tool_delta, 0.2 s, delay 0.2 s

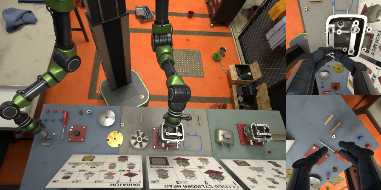R -520 950 190, 0 100 0, -74 0 67, 25, tips 0 -22 145, 12 20 147, -12 20 147. L 167 826 206, 0 100 0, -12 0 -99, 0, tips 0 8 145, 12 -8 147, -12 -8 147. Base. Camera 1080, 4 91 41, 100 -4 0

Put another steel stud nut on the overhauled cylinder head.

R500500500500500500501t500500501i500500500m500500500 L500500503500500523500t500493497i500506498m500506498 B500500500
